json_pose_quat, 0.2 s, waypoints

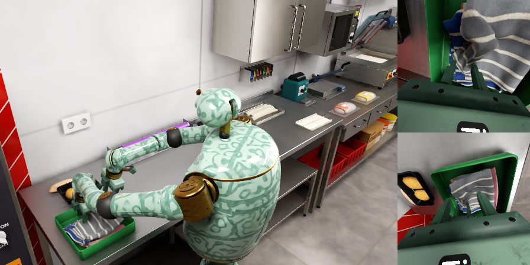R 514 42 156, 27 3 -96, -88 41 -23, 60. L 608 126 62, 21 -1 -98, -89 41 -20, 36. Base. Camera -271 948 1105, 33 -81 -48, -92 -39 3
{"right": {"position": [0.514, 0.042, 0.156], "rotation": [0.122, -0.541, 0.830, -0.062], "gripper": 0.060}, "left": {"position": [0.608, 0.126, 0.062], "rotation": [0.088, -0.542, 0.834, -0.062], "gripper": 0.036}, "base": [0.000, 0.000, 0.000]}

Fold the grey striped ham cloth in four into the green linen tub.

{"right": {"position": [0.514, 0.043, 0.156], "rotation": [0.122, -0.541, 0.829, -0.063]}, "left": {"position": [0.607, 0.127, 0.056], "rotation": [0.088, -0.541, 0.834, -0.061], "gripper": 0.026}}
